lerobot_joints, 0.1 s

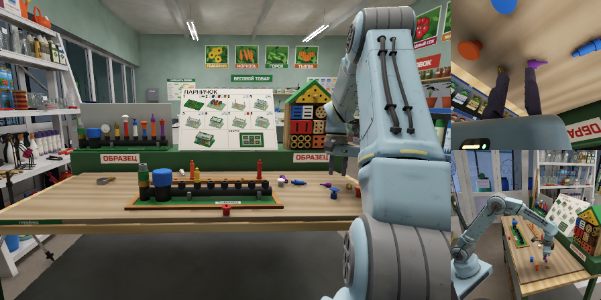R joints 67 34 5 90 -22 73 -12, 303 -467 78, -2 11 -99, 94 34 2, 25. Torso joints 448. Base. Camera 42 324 288, 67 -72 -18, -73 -69 0
{"j1.pos": 66.8, "j2.pos": 33.6, "j3.pos": 5.5, "j4.pos": 90.2, "j5.pos": -21.7, "j6.pos": 73.3, "j7.pos": -11.8, "grip.pos": 35, "t1.pos": 448.3, "forward.pos": 0.0, "left.pos": 0.0, "turn_left.pos": 0.0}

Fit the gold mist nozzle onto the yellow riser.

{"j1.pos": 68.9, "j2.pos": 32.9, "j3.pos": 4.2, "j4.pos": 93.8, "j5.pos": -19.3, "j6.pos": 59.7, "j7.pos": -9.8, "grip.pos": 35, "t1.pos": 448.4, "forward.pos": -0.1, "left.pos": 0.0, "turn_left.pos": 0.0}
